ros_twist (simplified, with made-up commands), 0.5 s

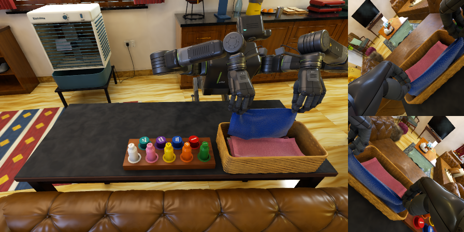R 614 -99 169, 0 0 -100, 99 15 0, 0, tips 13 47 122, 18 58 126, 3 58 126, -13 50 122, -28 52 109. L 616 99 170, 0 0 -100, -98 20 0, 0, tips 17 -45 121, 21 -60 126, 3 -56 125, -13 -51 122, -28 -53 109. Base. Camera 1133 -343 572, -77 0 -64, 2 100 -2

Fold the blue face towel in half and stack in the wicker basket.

right_twist: {linear: {x: 0.041, y: 0.000, z: -0.009}, angular: {x: 0.00, y: 0.00, z: 0.00}}
right_gripper: {position: 0.000}
right_thumb: {thumb_x: 0.000, thumb_y: 0.000, thumb_z: 0.000}
right_index: {index_x: 0.000, index_y: 0.000, index_z: 0.000}
right_middle: {middle_x: 0.000, middle_y: 0.000, middle_z: 0.000}
right_ring: {ring_x: 0.000, ring_y: 0.000, ring_z: 0.000}
right_little: {little_x: 0.000, little_y: 0.000, little_z: 0.000}
left_twist: {linear: {x: 0.041, y: -0.002, z: -0.009}, angular: {x: 0.00, y: -0.01, z: 0.00}}
left_gripper: {position: 0.000}
left_thumb: {thumb_x: 0.000, thumb_y: 0.000, thumb_z: 0.000}
left_index: {index_x: 0.000, index_y: 0.000, index_z: 0.000}
left_middle: {middle_x: 0.000, middle_y: 0.000, middle_z: 0.000}
left_ring: {ring_x: 0.000, ring_y: 0.000, ring_z: 0.000}
left_little: {little_x: 0.000, little_y: 0.000, little_z: 0.000}
cmd_vel: {linear: {x: 0.000, y: 0.000}, angular: {z: 0.000}}
